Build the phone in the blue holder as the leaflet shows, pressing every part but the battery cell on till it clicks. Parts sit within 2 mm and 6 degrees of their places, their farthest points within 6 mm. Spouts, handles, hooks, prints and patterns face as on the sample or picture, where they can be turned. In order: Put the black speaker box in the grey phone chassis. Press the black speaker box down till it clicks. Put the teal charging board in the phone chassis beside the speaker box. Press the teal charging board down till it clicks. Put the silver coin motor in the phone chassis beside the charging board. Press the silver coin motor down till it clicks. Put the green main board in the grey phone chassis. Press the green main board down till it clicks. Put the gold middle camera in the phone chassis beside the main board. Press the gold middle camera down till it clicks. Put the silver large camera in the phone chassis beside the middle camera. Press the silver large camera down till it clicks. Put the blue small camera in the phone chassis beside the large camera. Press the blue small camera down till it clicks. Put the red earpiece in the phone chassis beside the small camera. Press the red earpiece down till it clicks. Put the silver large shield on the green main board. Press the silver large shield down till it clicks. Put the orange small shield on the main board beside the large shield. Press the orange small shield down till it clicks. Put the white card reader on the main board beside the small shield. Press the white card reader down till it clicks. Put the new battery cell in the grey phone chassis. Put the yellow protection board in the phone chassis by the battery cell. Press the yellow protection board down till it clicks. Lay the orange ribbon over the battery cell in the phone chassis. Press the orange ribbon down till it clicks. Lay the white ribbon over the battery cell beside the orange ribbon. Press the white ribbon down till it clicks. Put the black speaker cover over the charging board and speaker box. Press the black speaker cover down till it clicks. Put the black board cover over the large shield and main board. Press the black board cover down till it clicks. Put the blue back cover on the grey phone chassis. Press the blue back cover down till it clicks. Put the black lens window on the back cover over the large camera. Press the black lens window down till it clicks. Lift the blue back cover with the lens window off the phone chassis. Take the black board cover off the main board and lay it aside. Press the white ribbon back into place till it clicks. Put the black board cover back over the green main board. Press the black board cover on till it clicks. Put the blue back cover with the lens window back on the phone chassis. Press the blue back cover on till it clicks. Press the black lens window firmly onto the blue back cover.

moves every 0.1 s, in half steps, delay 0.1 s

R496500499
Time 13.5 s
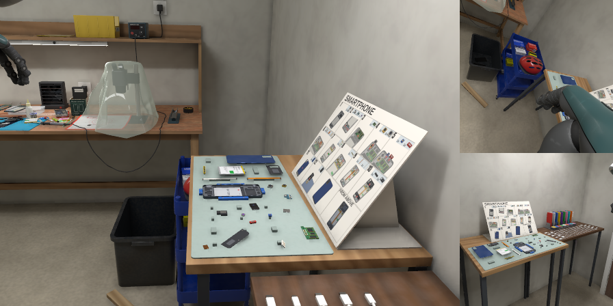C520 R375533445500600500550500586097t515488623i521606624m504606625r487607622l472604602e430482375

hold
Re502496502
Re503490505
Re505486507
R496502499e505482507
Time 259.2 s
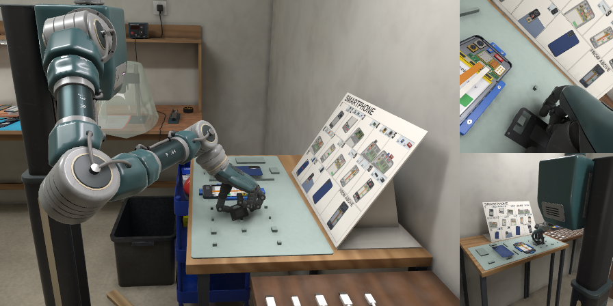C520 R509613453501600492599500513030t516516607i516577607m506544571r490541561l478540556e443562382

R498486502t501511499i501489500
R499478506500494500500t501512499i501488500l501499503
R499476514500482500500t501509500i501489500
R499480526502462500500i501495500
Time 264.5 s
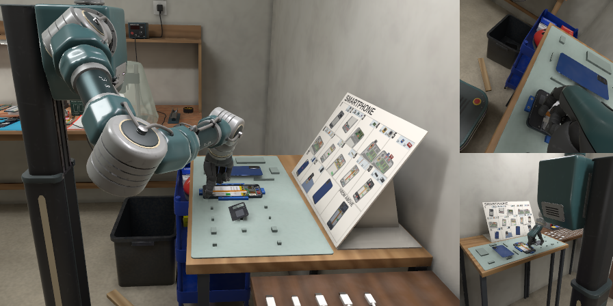C520 R488607471487598485499515599038t515511614i515583615m506544574r490540566l478539560e462549382

R509502506502528498500
R516504511505552495500t501504494i501496493
R521506516505572493500t500499500i500499499
R527506519506584491500t501506500i501493498m500500499r500500499l501500499
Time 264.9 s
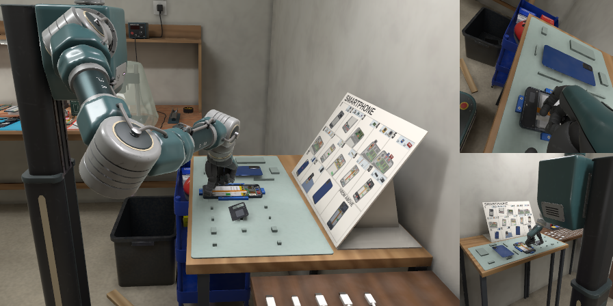C520 R491608472485598491524513596031t516516607i516578608m506544574r490540566l478539560e460549381

R527506519506588491500t500502499i500498500m500500501r501500500l501500500
R527504521504590489500t501508498i501493498m500500499r500500499l500500499
R527504521502592488500t500499499i500502500m500500501r500500501l500500501
R527504521500590488500
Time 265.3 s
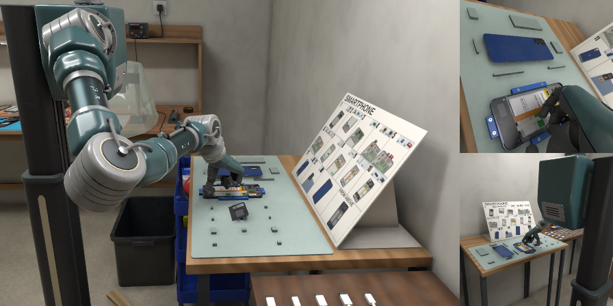C520 R497609476490599502576506565023t516521607i517573607m506544574r490540565l479539559e454556382

R525506519498584489500e486578567
R519506516498566491500t500498500
R512506512497544493500l500500499
R505504507497522495500
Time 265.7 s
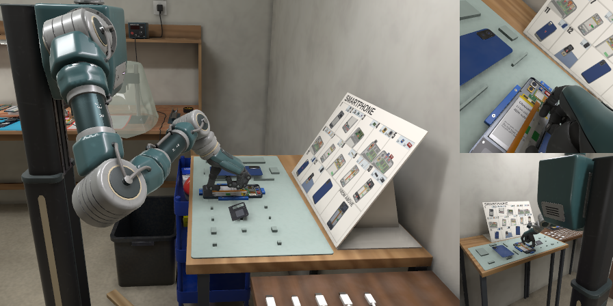C520 R502610480499600505598501518028t516518607i516576607m506544574r490540566l479539560e450570394

R500502502498508498500
hold
hold
hold
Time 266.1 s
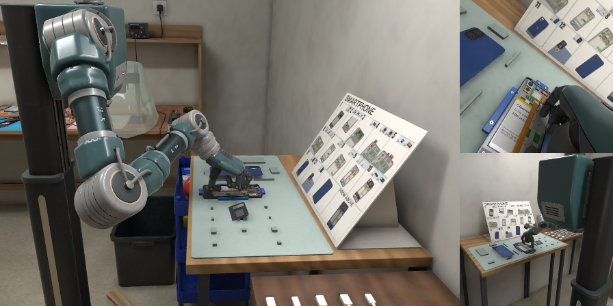C520 R502611480500600505599499512028t516517607i516576607m506544574r490540566l478539559e450574397

R497504504
R497508504
R498510502
R498508502500500502500
R498506502500502502500
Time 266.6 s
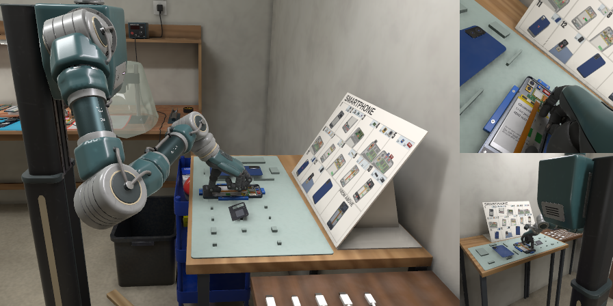C520 R502612480500600504599499512028t516517607i516576607m506544574r490540566l478539559e449574397

R498502502500504500500
R498502502500506500500
R498502502500506500500
hold
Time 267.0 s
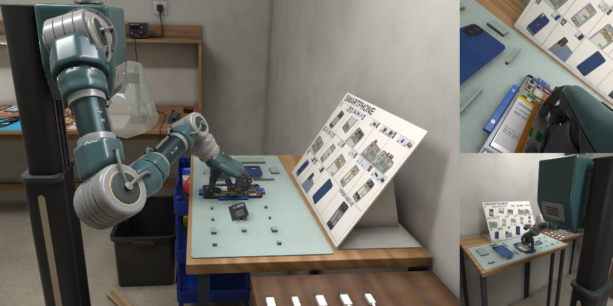C520 R502613480500600504600500510028t516518606i516576607m506544574r490540566l478539559e449574398

Ri499501501
R498498502
R498496502
R500496502
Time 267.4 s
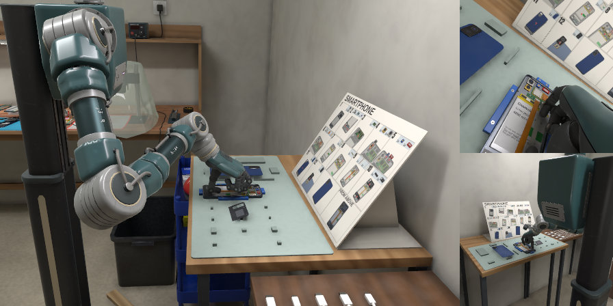C520 R502612480500600505600500508028t516517606i516576608m506544574r490540566l478539559e449575398

R500496502
hold
hold
Ri500499500
R498492502t499494505i499505505
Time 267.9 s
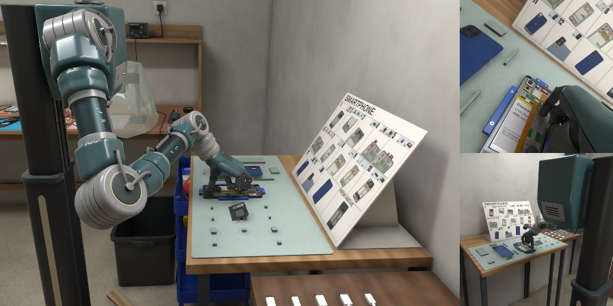C520 R502612480500600504600500508029t516517606i516577608m506544574r490540566l478539559e449575398

R498478502t499494507i499506507
R494474501500500502500
R486480501503500507500t500497503
R474490499506500513500
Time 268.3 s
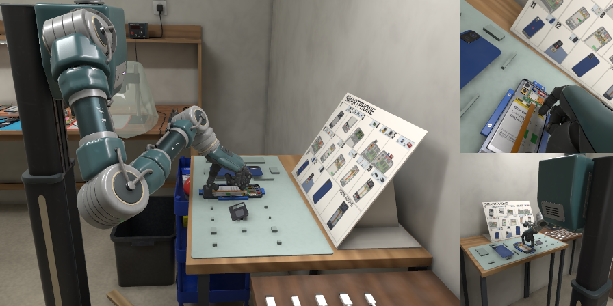C520 R502608480499600505600501508037t515511613i515583615m506544574r490540566l478539559e450574398

R466496496509502518500
R466498496509502518500
R472500499506500513500
R482500501504500509500
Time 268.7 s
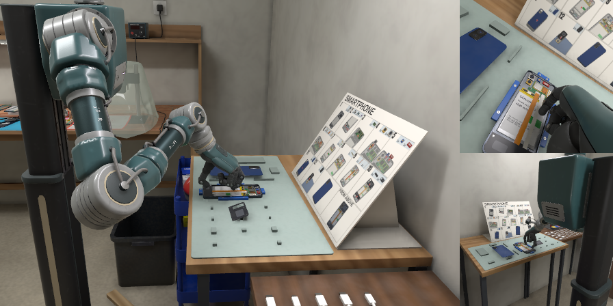C520 R496607479488599510599512508039t515510614i515583615m506544574r490540566l478539559e448574396

hold
R496500501
hold
hold
R500498502498488500500
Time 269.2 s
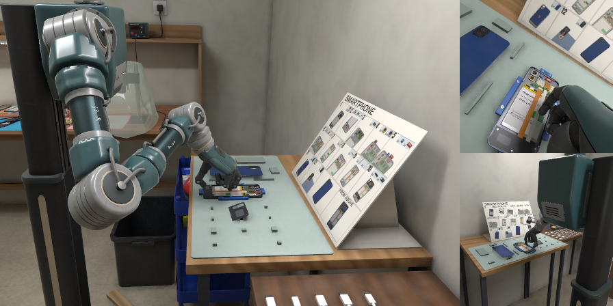C520 R494608479485598512599514508039t515510614i515583615m506544574r490540566l478539559e447573395

R502500502498472498500e514474478
R506500503498450498500
R506500503500432498500
R508500503500420498500
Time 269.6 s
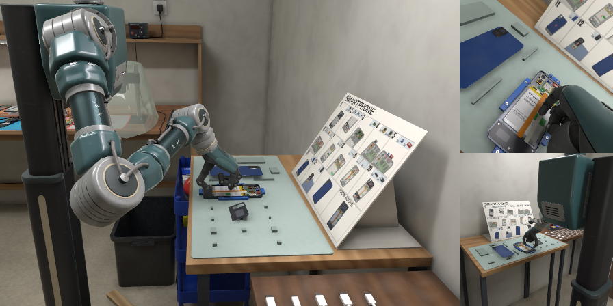C520 R495608479483598507594514532039t515510614i515583615m506544574r490540566l478539559e450569392

R508500503500416498500
R508500503501414496500
R507500505503414496500
R505500505503414496500
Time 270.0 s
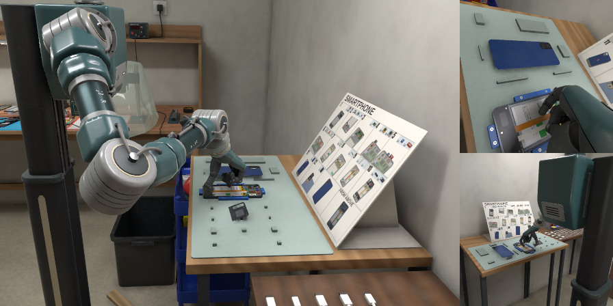C520 R496608479484599497561513578039t515510614i515583615m506544574r490540566l478539559e457559386

R506498503502414498500
R505498505502414498500
R505498505502414498500
R503500505502414498500
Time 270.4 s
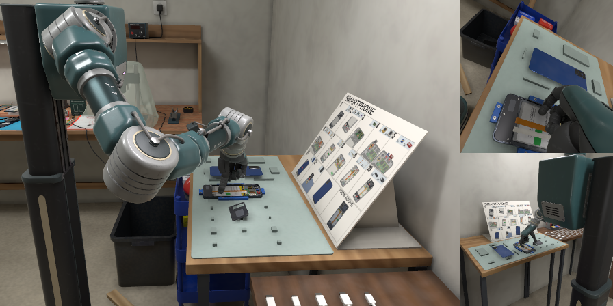C520 R498608480489599490506511599039t515510614i515583615m506544574r490540566l478539559e465555388

R503500505504414499500
R503500505504414501500
R504498503504414501500
R504498503502412500500
